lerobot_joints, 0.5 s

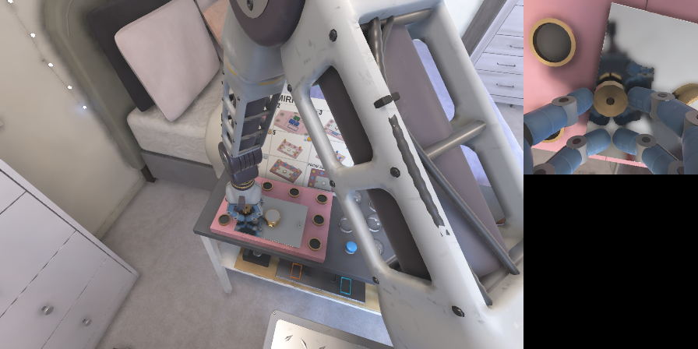R joints -46 47 114 0 19 122, 591 360 53, 0 0 -100, 23 -97 0, 26, tips 19 -21 146, 18 21 147, -18 9 142, -18 -8 142. Torso joints 485. Base. Camera 247 211 672, 62 18 -76, 28 -96 0
{"j1.pos": -45.9, "j2.pos": 47.0, "j3.pos": 113.6, "j4.pos": 0.2, "j5.pos": 19.2, "j6.pos": 122.3, "grip.pos": 21, "thumb_x.pos": 18.9, "thumb_y.pos": -21.0, "thumb_z.pos": 146.0, "index_x.pos": 18.4, "index_y.pos": 21.4, "index_z.pos": 146.6, "middle_x.pos": -18.4, "middle_y.pos": 8.8, "middle_z.pos": 142.5, "ring_x.pos": -18.4, "ring_y.pos": -8.2, "ring_z.pos": 142.3, "t1.pos": 485.3, "forward.pos": 0.0, "left.pos": 0.0, "turn_left.pos": 0.0}

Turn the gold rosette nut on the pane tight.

{"j1.pos": -43.5, "j2.pos": 46.8, "j3.pos": 113.5, "j4.pos": 0.7, "j5.pos": 19.6, "j6.pos": 52.4, "grip.pos": 24, "thumb_x.pos": 18.9, "thumb_y.pos": -22.7, "thumb_z.pos": 147.0, "index_x.pos": 18.4, "index_y.pos": 24.2, "index_z.pos": 145.7, "middle_x.pos": -18.4, "middle_y.pos": 21.3, "middle_z.pos": 145.8, "ring_x.pos": -18.4, "ring_y.pos": -20.7, "ring_z.pos": 145.6, "t1.pos": 485.3, "forward.pos": 0.0, "left.pos": -0.2, "turn_left.pos": 0.0}
